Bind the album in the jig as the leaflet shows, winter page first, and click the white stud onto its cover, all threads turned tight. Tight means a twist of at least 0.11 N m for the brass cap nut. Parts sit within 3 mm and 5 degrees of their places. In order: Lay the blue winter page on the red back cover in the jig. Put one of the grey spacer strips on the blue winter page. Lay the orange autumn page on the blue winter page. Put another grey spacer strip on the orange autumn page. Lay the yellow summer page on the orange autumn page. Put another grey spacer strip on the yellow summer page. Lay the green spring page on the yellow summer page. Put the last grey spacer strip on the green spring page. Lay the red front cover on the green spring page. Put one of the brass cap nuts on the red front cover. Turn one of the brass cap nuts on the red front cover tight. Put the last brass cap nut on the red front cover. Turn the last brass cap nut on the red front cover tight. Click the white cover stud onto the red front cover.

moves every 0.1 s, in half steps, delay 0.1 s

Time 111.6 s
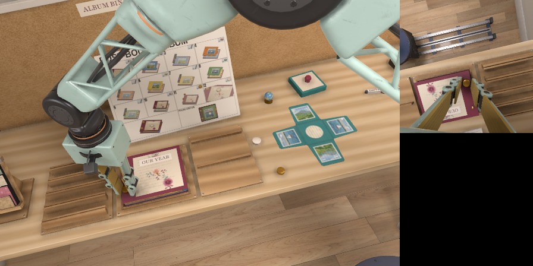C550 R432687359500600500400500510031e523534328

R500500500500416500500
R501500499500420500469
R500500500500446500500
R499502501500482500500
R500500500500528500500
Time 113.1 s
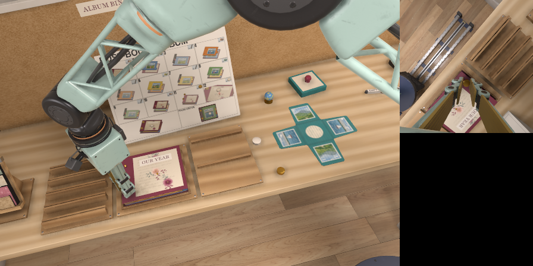C550 R432687359501600500437500577021e523534328

R500500500501586501500
R500500500501584501500
R500500500500584500500
R500500500500586500500
R500500500500586500500
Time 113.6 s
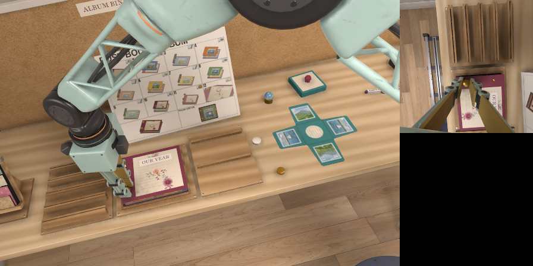C550 R432687359500600500510500599021e523534329

R500500500500584500500
R500500500500584500500
R500500500500584500500
R500500500500584500500
R500500500501586499500
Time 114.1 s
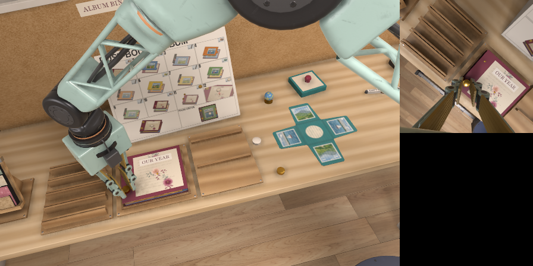C550 R432687359500600500577500564021e523534329

R500500500501586499500
R500502500500586500500
R500502500500584500500
R501502501500584500500
R500502500501584501500
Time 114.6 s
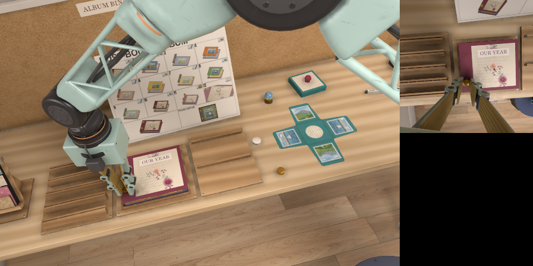C550 R432687359501600500600499490021e523535329

R501502501501586501500
R500502500500586500500
R501502501500586500500
R500502500501584499500
R500502500501584499500
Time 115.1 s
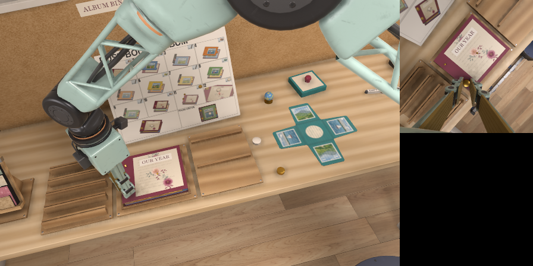C550 R432687359500600500563500423021e523535329

R501502499500586500500
R503502500501584501500
R503502500501580501500
R501502499501550499500
R501502499499518499500
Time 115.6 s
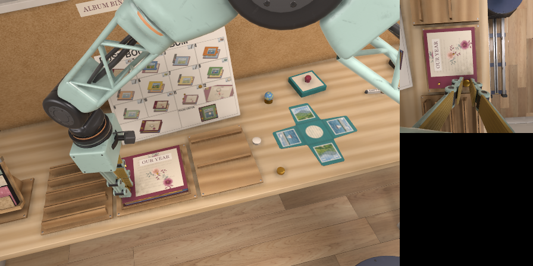C550 R432687359500600501494501400021e523534328

hold
hold
R500500500500500500500
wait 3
R500500500500494500510
R500502500500486500500
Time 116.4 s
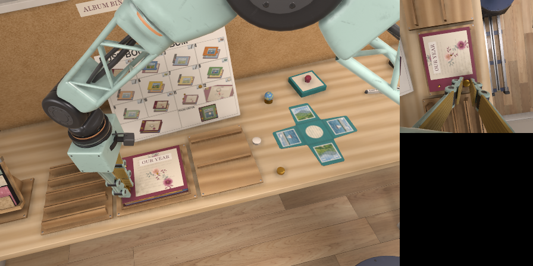C550 R432687359500600500491500400021e523535328

R500502500500460500500
R500500500500432500500
R500498500500418500500
R500498500500416500500
R500500500499416499500
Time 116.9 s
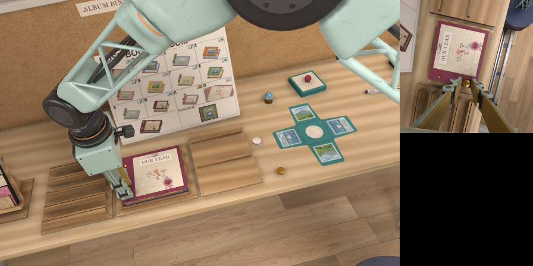C550 R432688359500600501534500406031e523535328

R500500500499416499500
R500500500500416500500
R501500499500416500500
R500500500500416500500
R499500501500416500500
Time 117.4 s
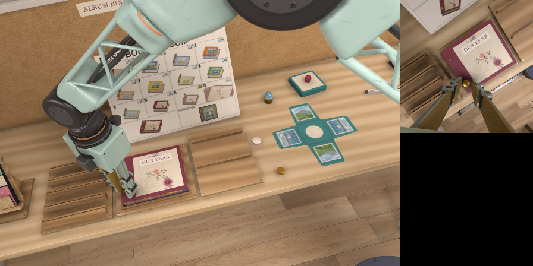C550 R432687359500600500590500456031e523535328

R500500500500416500500
R500500500499416499500
R500500500499416499500
R500500500500416500500
R501500499500416500500
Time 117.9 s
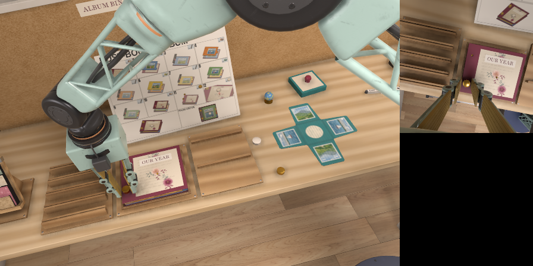C550 R432688359501600500595499532031e523535329

R500500500500416500500
R499500501500416500500
R500498500500418500500
R500500500499418499500
R500500500499416499500
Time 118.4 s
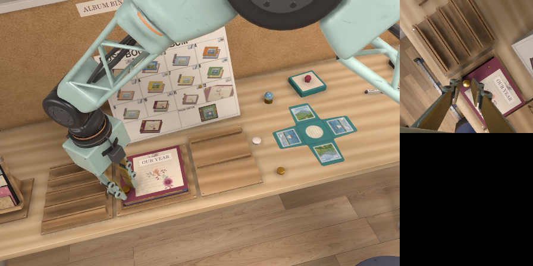C550 R432687359500600501545499589031e523534328

R500500500500416500500
R501500499500416500500
R500500500500416500500
R499500501500416500500
R500498500500416500500
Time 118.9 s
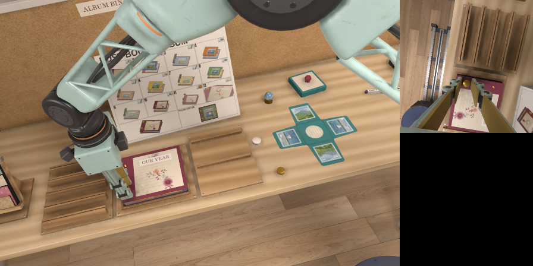C550 R432687359501600500470500595031e523535328

R500500500500418500500
R500500500500416500500
R500500500499416499500
R500500500499416499500
R500502500500416500500
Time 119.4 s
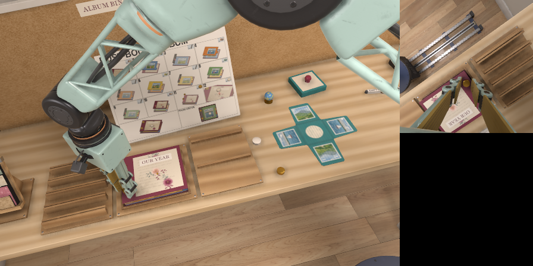C550 R432687359501600500412500547031e523535328

R501500499500416500500
R500498500500416500500
R499500501500416500500
R500500500500422500469
R500500500500448500500
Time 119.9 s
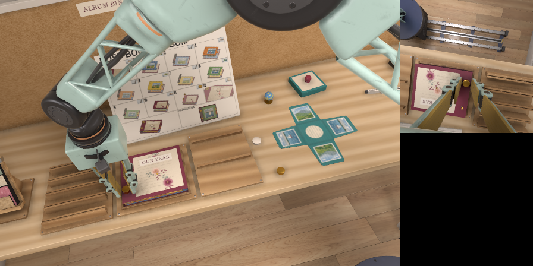C550 R432687359501600501404501472031e523535328

hold
R500500500500528500500
R500500500500566500500
R500500500500584500500
R500500500500586500500
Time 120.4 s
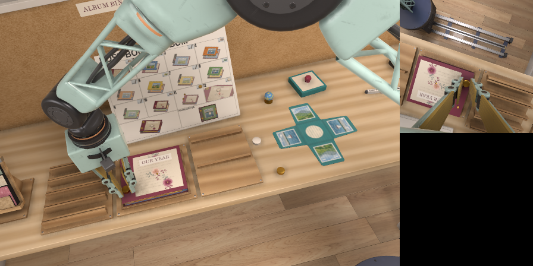C550 R432687359501600501404501471022e523535328

R500500500500584500500
R500500500501584501500
R500500500501586501500
R500500500501586501500
R500500500500584500500
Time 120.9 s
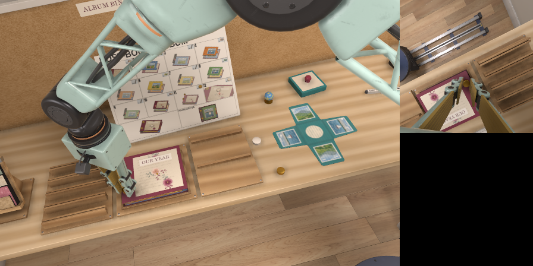C550 R432687359501600500412500547022e523535328

R500500500501584501500
R500500500501584501500
R500500500501586501500
R500500500500586500500
R500500500500584500500
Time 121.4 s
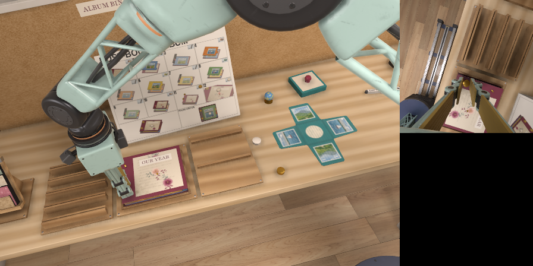C550 R432687359501600500471500596022e523535328

R500500500501584501500
R500500500501584501500
R500500500501586499500
R500500500501586499500
R500500500500584500500
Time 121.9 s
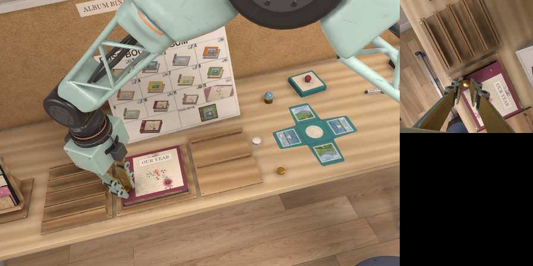C550 R432687359500600500547500588022e523535328

R500500500501584501500
R500500500500586500500
R500500500500586500500
R500500500500584500500
R500500500500584500500
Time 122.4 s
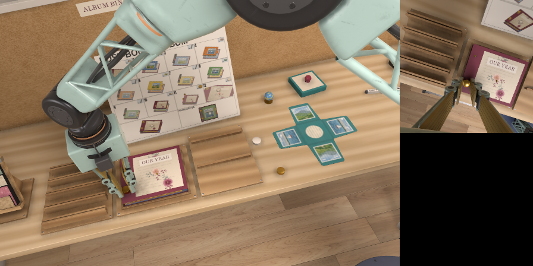C550 R432687359501600500596499529022e523535328

R500500500501586501500
R500500500501586501500
R500500500500584500500
R500500500500584500500
R500500500500584500500
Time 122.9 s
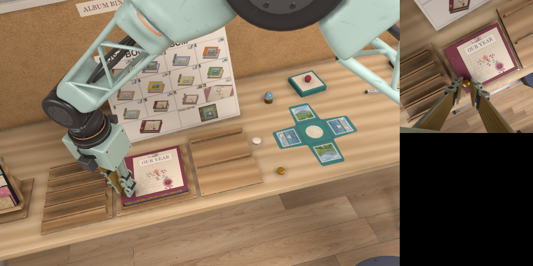C550 R432687359501600500588500453022e523535328

R500500500501586501500
R500500500501586501500
R500500500501586501500
R500500500500584500500
R500502500501578501500
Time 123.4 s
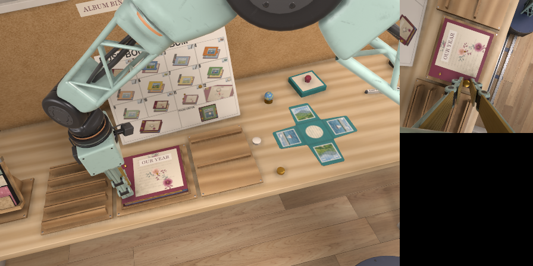C550 R432688359501600500528500404022e523535329

R500500500501550501500
hold
R500500500501502499500
hold
hold
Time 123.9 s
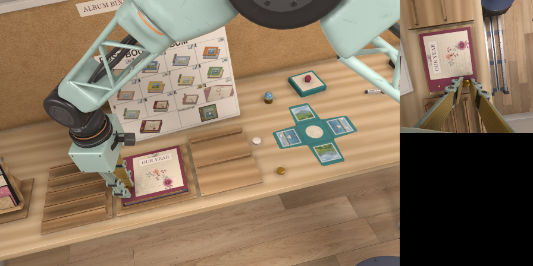C550 R432688359500600500491500400022e523534328

R500500500500496500510
R500500500500488500509
R500500500500460500500
R500500500500432500500
R500500500500418500500
